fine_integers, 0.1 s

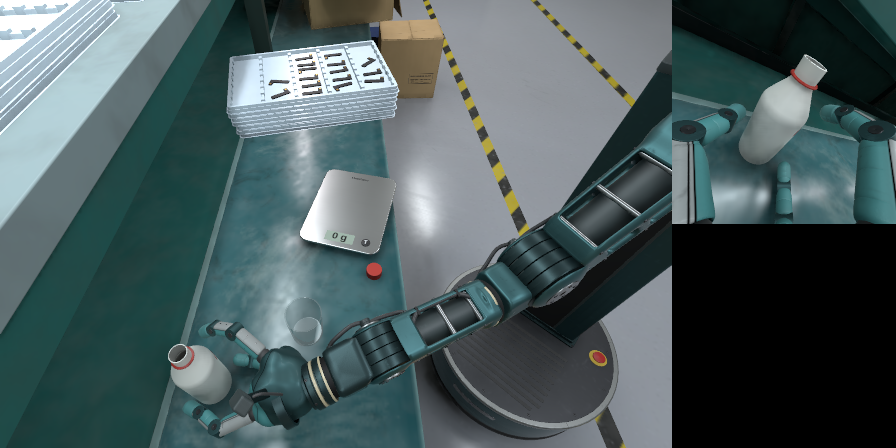R 719 -334 68, 44 -86 -26, -89 -45 0, 96, tips 0 -58 153, 48 28 152, -48 28 152. Camera 691 -82 584, -42 -47 -77, -71 70 -4
71871,-33439,6757,17754,-10937,13704,9642,0,-5832,15256,4821,2783,15205,-4810,2777,15204

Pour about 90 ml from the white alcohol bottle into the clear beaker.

72441,-34639,6424,17779,-10944,13683,8796,0,-5423,15256,4174,2435,15205,-4162,2428,15204
